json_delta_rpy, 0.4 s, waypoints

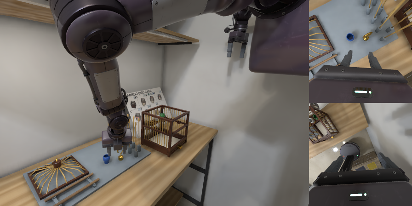R 439 -311 528, 0 0 -100, 0 -100 0, 110. L 459 381 102, 40 -9 -91, -22 -98 0, 50. Base. Camera -112 544 487, 83 -50 -27, -51 -86 4

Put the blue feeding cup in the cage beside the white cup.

{"right": {"position": {"x": 0.3, "y": -0.5, "z": -0.3}, "rotation": {"roll": 0.1, "pitch": 0.0, "yaw": 0.0}}, "left": {"position": {"x": 71.7, "y": 29.0, "z": -10.1}, "rotation": {"roll": 0.2, "pitch": -0.4, "yaw": -0.6}}, "base": {"forward": 0.0, "left": 0.1, "turn_left": 0.0}}
